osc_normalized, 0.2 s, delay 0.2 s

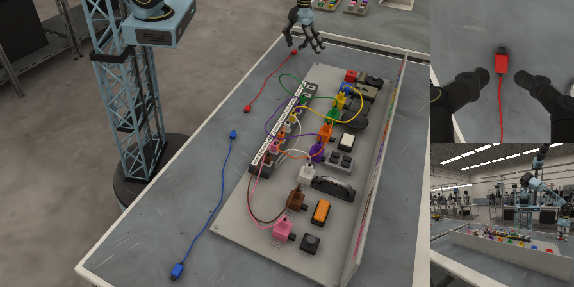R 640 285 53, -2 -3 -100, 89 -45 0, 31, tips 0 -28 176, 30 122 159, 0 26 178, -30 124 158. Base. Camera 528 -1200 773, -13 71 -69, 98 18 0

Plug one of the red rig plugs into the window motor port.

[-0.003, -0.004, -0.052, 0.000, 0.000, 0.000, 0.59, 0.000, 0.000, 0.000, 0.000, 0.000, 0.000, 0.000, 0.000, 0.000, 0.000, 0.000, 0.000, 0.000, 0.000, 0.000]
